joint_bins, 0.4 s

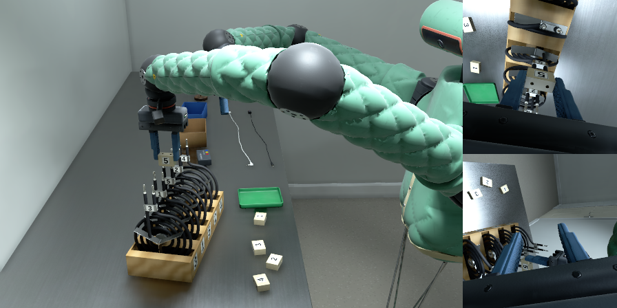R joints 104 39 -85 109 -38 50 -134, 654 79 359, -22 84 -50, -12 48 87, 52. L joints -48 145 53 99 122 -77 -44, 786 178 250, -1 -1 -100, 100 -4 -1, 40. Torso joints 569. Camera 420 1325 795, 16 -90 -42, -99 -16 -2

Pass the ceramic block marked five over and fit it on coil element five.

128 128 128 127 128 128 128 121 126 128 127 129 127 131 128 0 128
